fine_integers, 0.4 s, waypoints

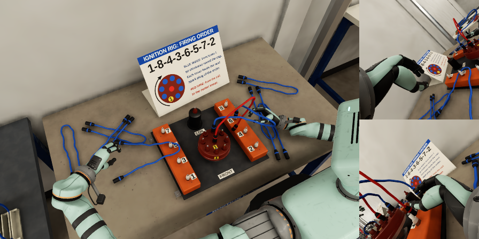R 461 -95 107, 7 99 13, 100 -8 6, 22, tips 13 22 105, 20 57 105, 5 57 105. L 471 487 257, 36 -48 -80, -51 61 -60, 22, tips 12 -22 104, 20 -56 105, 6 -57 105. Base. Camera 5 449 1052, 52 -23 -83, -44 -90 -3
46071,-9474,10697,-11341,-11183,-13678,2223,1279,2185,10487,1989,5657,10505,526,5680,10536,47130,48746,25743,-9480,26503,-9034,2219,1228,-2167,10413,1996,-5622,10526,567,-5670,10536,0,0,0

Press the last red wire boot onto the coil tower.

46143,-7428,11182,-11361,-11189,-13690,2254,1311,2196,10408,2000,5603,10536,525,5750,10509,47065,48667,25770,-9478,26473,-9205,2278,1208,-2152,10410,1988,-5688,10470,580,-5689,10466,4,-28,0
